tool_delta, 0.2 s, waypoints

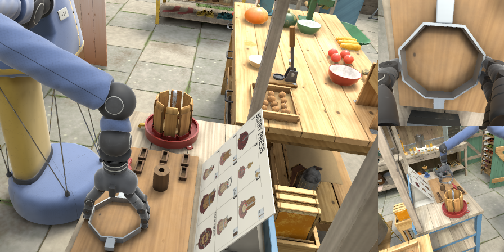R -121 796 661, 0 100 -1, 100 0 -4, 139, tips 0 -81 179, 15 81 180, -15 81 180. Base. Camera 1689, 6 58 81, 99 -10 0

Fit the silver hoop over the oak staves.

R500500495500500500485t500518503i500487503m500486503 B500500500
